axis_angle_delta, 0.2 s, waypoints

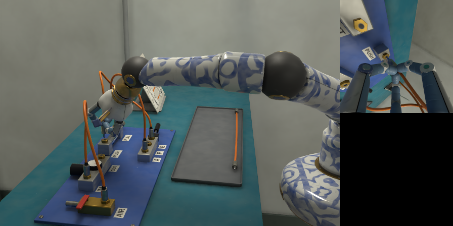R 726 24 101, 52 -45 -73, 52 -51 69, 2, tips 0 -7 130, 9 3 134, -10 4 134. Base. Camera 385 995 497, 15 -93 -34, -99 -15 0

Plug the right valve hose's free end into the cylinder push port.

position: 0.0 0.0 -0.3; gripper: 0.0; thumb: 0.0 0.2 0.0; index: -0.9 -0.3 -0.6; middle: 0.8 -0.3 -0.5
base: 0.0 0.0 0.0
